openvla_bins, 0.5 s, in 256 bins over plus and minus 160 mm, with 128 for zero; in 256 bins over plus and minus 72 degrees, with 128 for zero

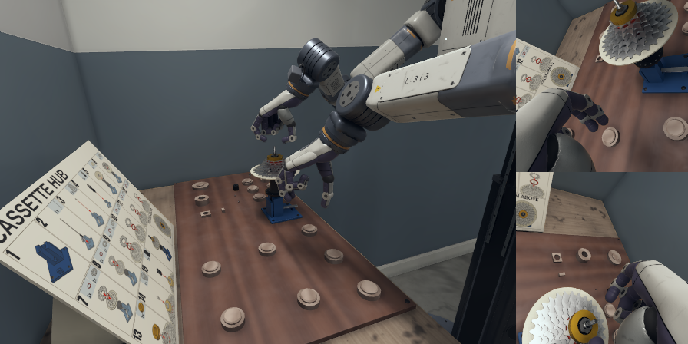R 43 -73 699, 4 94 34, -89 -12 44, 26, tips 16 18 107, 16 75 108, 6 43 74, -10 40 63, -21 39 59. L 102 54 561, 5 94 34, 85 14 -51, 61, tips 15 -8 124, 24 -85 125, 6 -85 125, -10 -40 66, -21 -39 60. Base. Camera 1210, -5 -94 -34

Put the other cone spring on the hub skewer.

119 121 159 130 120 125 45 128 134 128 128 122 128 127 128 129 128 128 129 128 128 128 128 128 128 128 128 128 164 128 128 128 128 128 128 128 128 128 128 128 128 128 128 128 128 128 128
